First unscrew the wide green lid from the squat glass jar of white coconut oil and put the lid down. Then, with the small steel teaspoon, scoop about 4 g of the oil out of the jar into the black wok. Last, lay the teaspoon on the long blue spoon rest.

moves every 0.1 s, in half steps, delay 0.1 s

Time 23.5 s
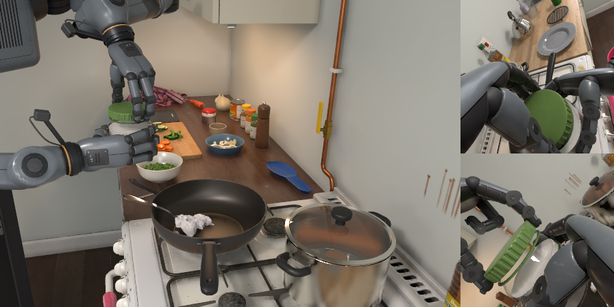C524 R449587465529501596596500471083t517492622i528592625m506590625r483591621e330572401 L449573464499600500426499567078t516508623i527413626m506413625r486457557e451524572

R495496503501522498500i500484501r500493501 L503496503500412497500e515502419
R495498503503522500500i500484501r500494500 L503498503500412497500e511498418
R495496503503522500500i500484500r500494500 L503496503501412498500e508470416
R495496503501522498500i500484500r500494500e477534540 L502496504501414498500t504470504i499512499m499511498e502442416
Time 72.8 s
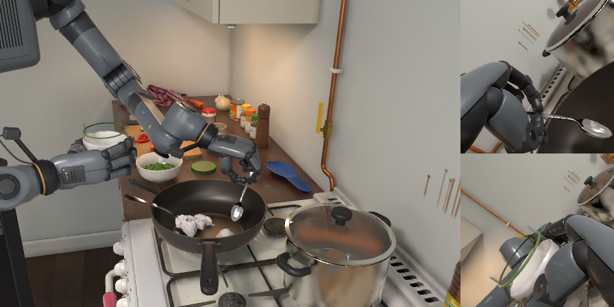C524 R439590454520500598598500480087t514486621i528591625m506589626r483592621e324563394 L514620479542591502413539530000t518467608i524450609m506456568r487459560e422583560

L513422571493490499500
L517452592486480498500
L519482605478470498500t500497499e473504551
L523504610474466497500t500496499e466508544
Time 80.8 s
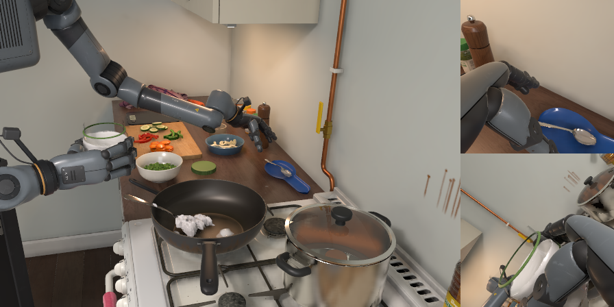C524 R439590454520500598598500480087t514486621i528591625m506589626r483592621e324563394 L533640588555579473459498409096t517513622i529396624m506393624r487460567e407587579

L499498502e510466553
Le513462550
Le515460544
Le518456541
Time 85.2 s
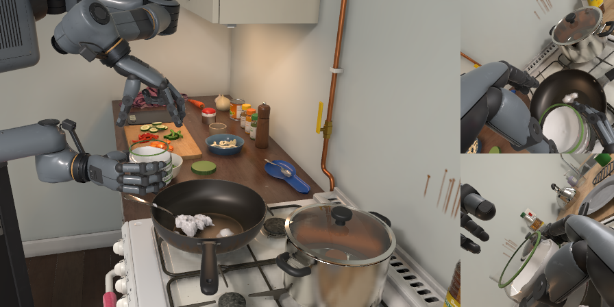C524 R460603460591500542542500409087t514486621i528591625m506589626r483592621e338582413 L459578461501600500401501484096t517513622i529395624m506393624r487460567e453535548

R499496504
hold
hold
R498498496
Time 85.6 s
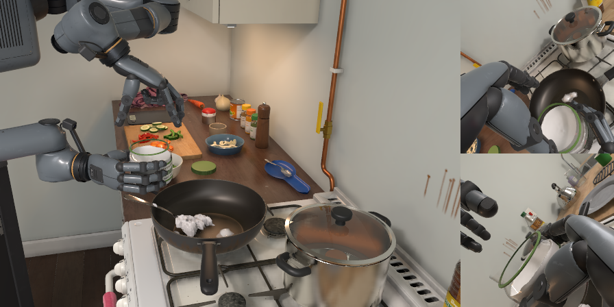C524 R460602461591500542542500409087t514486621i528591625m506589626r483592621e338582413 L459578462500600500401500484096t517513622i529395624m506393624r487460567e453534547

R498498496 L498498496
hold
R500498500
hold
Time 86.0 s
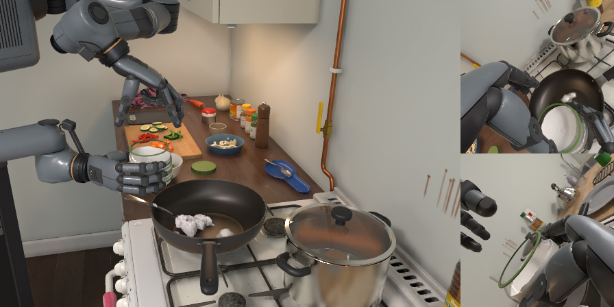C524 R460602460591500542542500409087t514486621i528591625m506589626r483592621e338582412 L459578462500600500401500484096t517513622i529395624m506393624r487460567e453534547

L499500502
L497506500
L496530499e501492498
L494550498e501494496
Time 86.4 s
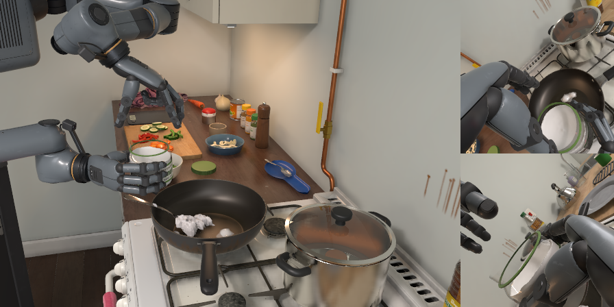C524 R460603460591500542542500409087t514486621i528591625m506589626r483592621e338582412 L458579462500600500401500484096t517513622i529395624m506393624r487460567e453534547

L497550500e500502497
L499538502e499510502
L499520502e499508502
Le498506499
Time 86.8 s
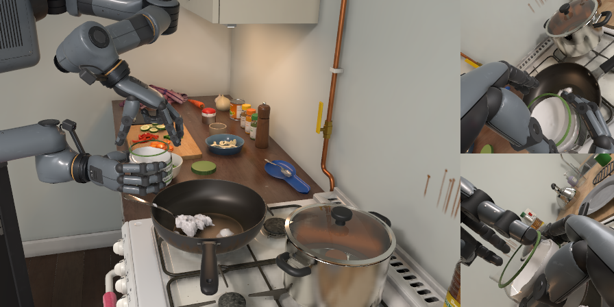C524 R460603460591500542542500409087t514486621i528591625m506589626r483592621e338582412 L458589462500600500401500484096t517513622i529395624m506393624r487460567e453534546

hold
hold
Lt500496501i500501500m500501500
Lt500492502i500505501m500505500
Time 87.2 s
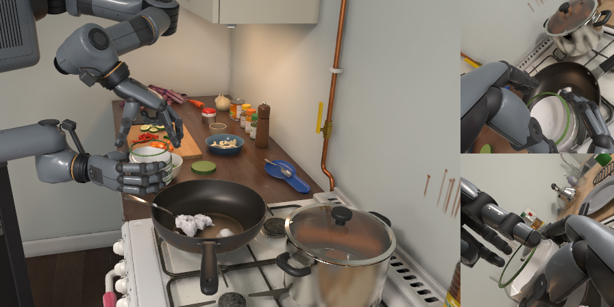C524 R460602460591500542542500409087t514486621i528591625m506589626r483592621e338582412 L458589462500600500401500484096t517513622i529395624m506393624r487460567e453535546

hold
Lt500495501i500502499m500505500
Lm500505500
Lm500505500
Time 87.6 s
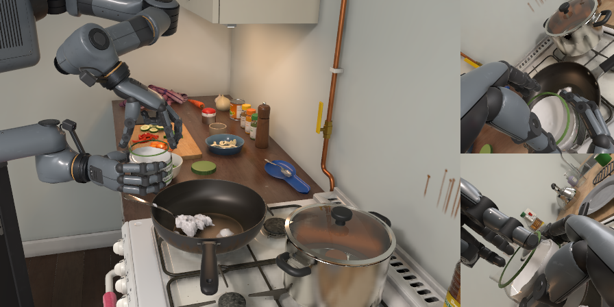C524 R460603460591500542542500409087t514486621i528591625m506589626r483592621e338582412 L458589462500600500401500484089t517506624i528403626m506398624r487460567e453535546

Li500503499m500505500
Li500505500m500505500
Lt499505499i499506500m500505500
Li499506500m500505500
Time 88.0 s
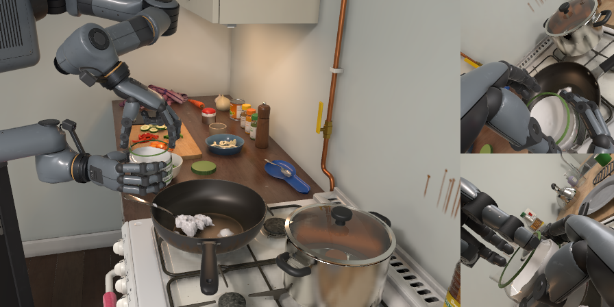C524 R460603460591500542542500409087t514486621i528591625m506589626r483592621e338582412 L458589462500600500401500484082t517504624i528407625m506405624r487460567e453535546

Li499506500m500505500
Lt500501500i500501500m500505500
Lm500505500
Lt500494501i500503500m500502500
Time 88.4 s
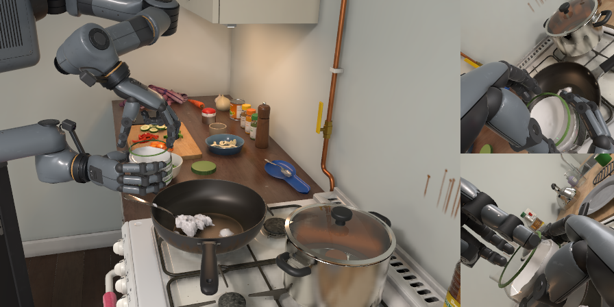C524 R460602460591500542542500409087t514486621i528591625m506589626r483592621e338582412 L458589462500600500401500484083t517509623i527410624m506410624r487460567e453535546

Lt500484503i499508500m500506499r500500498
Lt501473503i499513500m500511499r500500497
Lt501470501i499516499m500514498r500500497
Lt501473501r500500497
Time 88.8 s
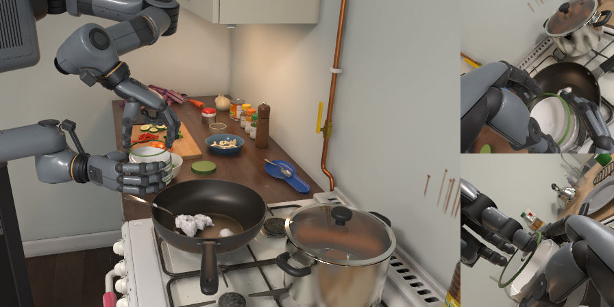C524 R460603460591500542542500409087t514486621i528591625m506589626r483592621e338582412 L458589462500600500401500484070t517499625i527413624m506412624r487460564e453535547

Lt501473499i499517499m500515498r500500497
Lr500500497
Lr500500497
Lr500500497
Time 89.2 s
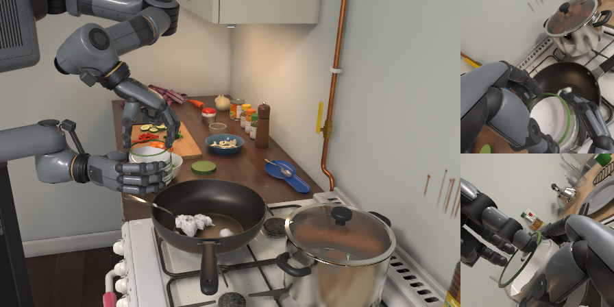C524 R460602460591500542542500409087t514486621i528591625m506589626r483592621e338582412 L458589462500600500401500484069t516498625i527413624m506412624r487460561e453535546

hold
Rt503534505i499481499m500484497 Lr500499498
Rt501516504i499490500m500490499r500498500
Rt500499500i500500501m500499500r500501500
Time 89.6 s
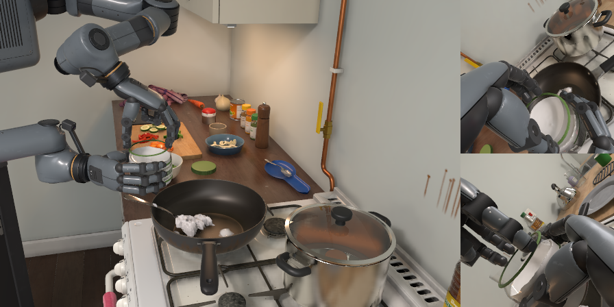C524 R460602460591500542542500409087t514487621i528591625m506590626r483592621e338582412 L458589462500600500401500484069t516498625i527413624m506412624r487459558e453535546

Rt500498499i500501500m500501500 Lt502473500m500515498r500499499
Rt500499499i500501500m500501500r500502500
Rt501501500i500501500m500501500r500502500
Rt504495498m500501499
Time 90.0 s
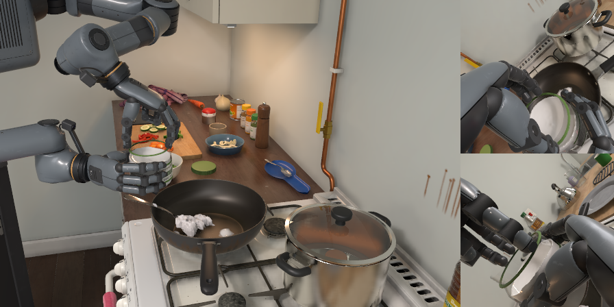C524 R460602460591500542542500409096t512479618i528594625m506593626r483594621e338582412 L458589462501600500401501484069t516498625i527413624m506412624r487458557e453535546

Rt505498500i500496500m500498499
Rt503505503i499492501m500496499r500499500
Rt501503502i500495501m500498500
Rt501501501i500498500m500499500r500500499
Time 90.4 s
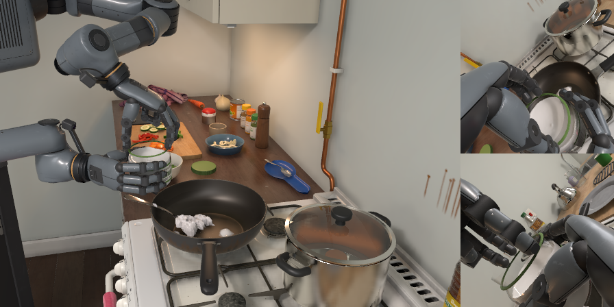C524 R460602460591500542542500409096t515478618i528591625m506591625r483594621e338582412 L458590462500600500401500484069t516499625i527414625m506413624r487458557e453535546

Rt501509502i499490499m500492499
Rt501508502i499491499r500499500
Rt501505501m500494500
Rt501500500i500495500
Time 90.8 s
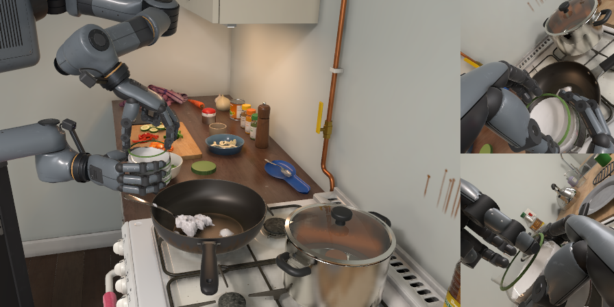C524 R460602460591500542542500409087t517485620i527588625m506588624r483594621e338582412 L458590462500600500401500484069t516499625i527414625m506413624r487458557e453535546

Rt500499499
Rt500499499i500496500m500496500
Rt499499499
R496500505
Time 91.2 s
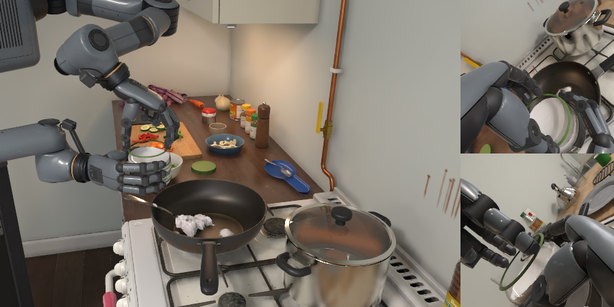C524 R460602460591500542542500409089t517483619i527588624m506587625r483593621e338582412 L458590462500600500401500484069t516499625i527414625m506413624r487458557e453535546

Rt500499500
Ri500497500
hold
hold
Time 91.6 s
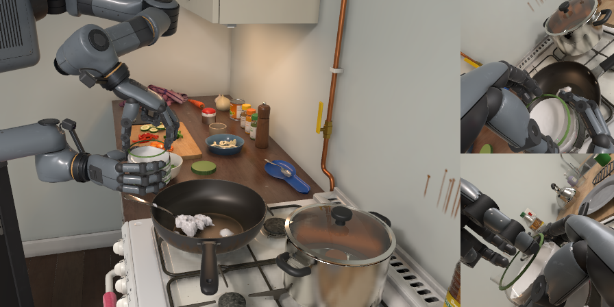C524 R460602460591500542542500409091t518481618i527588624m506587625r483593621e338582412 L458590462500600500401500484069t516500625i527414625m506413624r487458557e453535546

R466494487
R434488473t499498500i500504499m500505499r499506499
R419484466t499492497i502518496m500517497r498517495 Lt506470500i499513499m500512498r500499500
R419484463t500490494i503532490m500530492r498524492 L499496504
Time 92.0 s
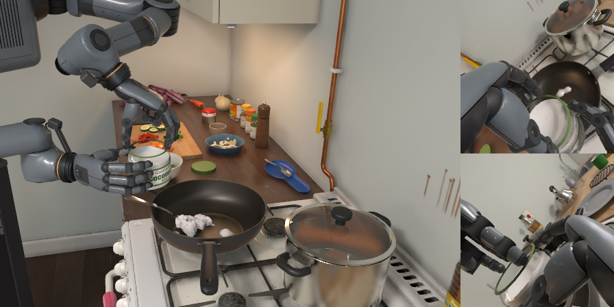C524 R453601458591500542542500409091t517480618i527588624m506588625r483594621e332580409 L458590462500600500401500484069t515501624i527416625m506414625r487458557e453535547

R421484463t500491493m500530490r498524490 L508504538
R430486468t500494494i502518491 L518512575500506500500
R459490484m500510494r499508496 L524516593500522500500t501471500i499515499
Rm500504497 L524516596500538500500e481470625
